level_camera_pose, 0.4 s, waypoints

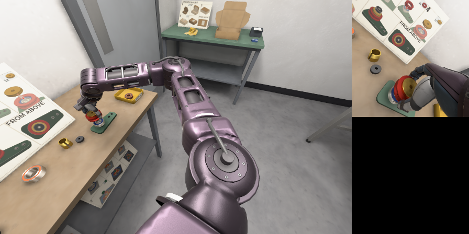R -352 395 372, 0 100 0, -92 0 39, 53, tips 13 6 105, 20 72 106, 5 71 105, -8 35 47, -18 35 42. Base. Camera 477, 0 74 67, 100 0 0
R412599343500600500408500539053t500500500i500500500m500500500r500500500l500500500 B500500500

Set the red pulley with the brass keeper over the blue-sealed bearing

R412601343500600500408500539038t501523497i499489499m500488498r500499501
